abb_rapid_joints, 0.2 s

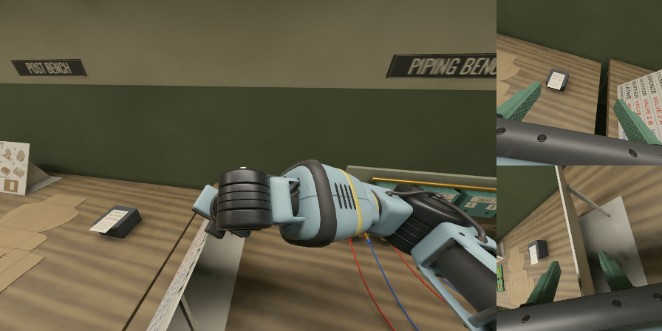R joints 105 12 -75 116 53 -89 118, 452 78 1101, 56 35 -75, -16 -84 -51, 58. L joints 81 129 -45 124 120 -41 -5, 360 516 1251, 83 -9 -55, -11 -99 0, 110. Torso joints 462. Base. Camera 169 0 1405, 87 0 -49, 0 -100 0
T_ROB_R: MoveAbsJ [104.6,11.6,-75.3,115.5,52.6,-89.1,117.5], vmax, fine, tool0;
T_ROB_R: g_MoveTo 58.4;
T_ROB_L: MoveAbsJ [81.3,129.1,-45.3,123.5,120.4,-41.1,-4.5], vmax, fine, tool0;
T_ROB_L: g_MoveTo 110.0;
Set_torso [462.1];
Set_base [0.0,0.0,0.0];

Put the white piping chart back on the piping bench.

T_ROB_R: g_MoveTo 18.4;
Set_base [0.2,0.0,0.0];
